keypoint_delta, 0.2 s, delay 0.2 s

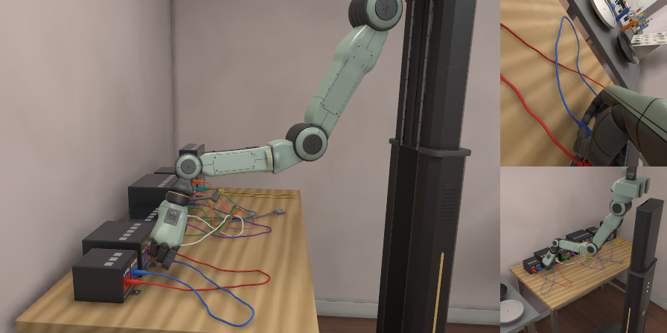R -218 490 1073, -27 91 30, -7 29 -95, 0, tips 23 42 129, 25 67 131, 8 54 75, -14 52 67. Base. Camera 525, 0 20 98, 100 -1 0

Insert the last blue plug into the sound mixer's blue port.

R493499501509503498509503498t501506497i501494496m500500500r500500500 B500500500
